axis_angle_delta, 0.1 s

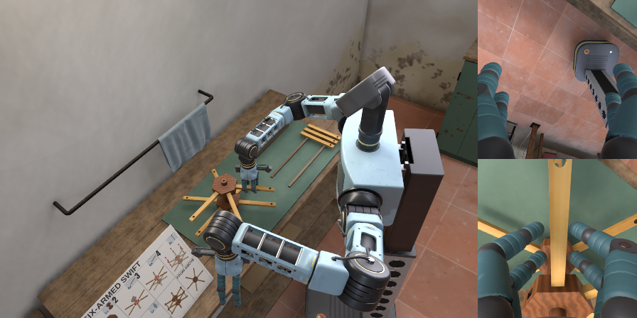R 456 -114 178, 0 2 -100, -2 100 2, 26, tips 19 -21 131, 19 21 131, -19 21 131, -19 -21 131. L 390 419 482, 0 0 -100, 0 -100 0, 112, tips 19 66 131, 19 -66 131, -19 -66 131, -19 66 131. Base. Camera 199 839 1404, 20 -65 -73, -98 -17 -11

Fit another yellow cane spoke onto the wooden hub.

right position: -0.5 -0.9 2.3; rotation: -0.04 0.04 -1.00 0.5; gripper: 0.3; thumb: 0.0 0.8 -0.2; index: 0.0 -1.3 -0.4; middle: 0.0 -1.2 -0.4; ring: 0.0 1.3 -0.4
left position: 0.0 0.0 0.0; rotation: 0.64 -0.77 0.04 0.1
